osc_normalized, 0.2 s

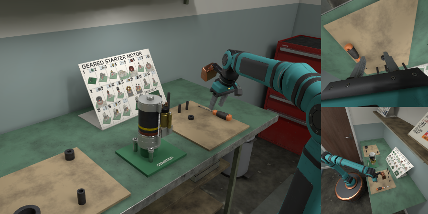R 478 -339 118, 27 -7 -96, 27 96 1, 52. Base. Camera 8 739 654, 52 -73 -44, -80 -59 4

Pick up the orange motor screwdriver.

[-0.042, -0.262, -0.107, -0.010, -0.055, 0.051, 0.06, 0.000, 0.000, 0.000]
